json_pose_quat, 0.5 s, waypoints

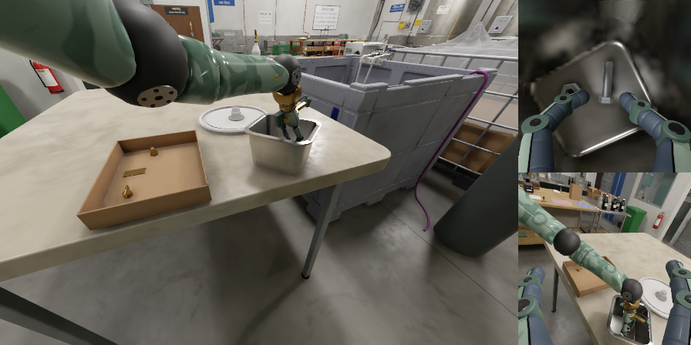R 398 -53 424, -18 98 -9, 93 20 32, 83, tips 0 -49 96, 0 49 97. L 543 141 66, 31 -11 -94, -54 -84 -8, 21, tips 0 16 96, 0 -16 97. Camera 111 36 292, 72 34 -61, 42 -91 0
{"right": {"position": [0.398, -0.053, 0.424], "rotation": [0.442, -0.376, -0.635, -0.510], "gripper": 0.083, "thumb": [0.000, -0.049, 0.096], "index": [0.000, 0.049, 0.097]}, "left": {"position": [0.543, 0.141, 0.066], "rotation": [0.008, 0.943, -0.286, 0.168], "gripper": 0.021, "thumb": [0.000, 0.016, 0.096], "index": [0.000, -0.016, 0.097]}}

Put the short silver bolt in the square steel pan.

{"left": {"position": [0.522, 0.142, 0.181], "rotation": [0.009, 0.956, -0.219, 0.196], "gripper": 0.048, "thumb": [0.000, 0.030, 0.096], "index": [0.000, -0.030, 0.097]}}
